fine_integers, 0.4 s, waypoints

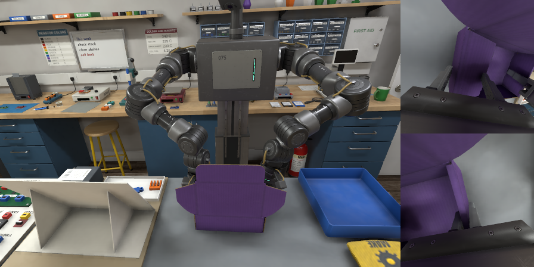R 547 -157 24, 15 -1 -99, -2 -100 1, 9. L 546 49 65, 13 -32 -94, -2 -95 32, 68. Base. Camera 1164 -74 673, -88 -9 -47, -7 100 -5
54704,-15702,2424,31242,-360,2325,925,54560,4904,6517,28073,76,1880,6803,0,0,0

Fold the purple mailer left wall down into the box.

54723,-15528,1637,31303,-339,2330,637,54824,5002,3482,30935,-204,2201,4508,2,0,10
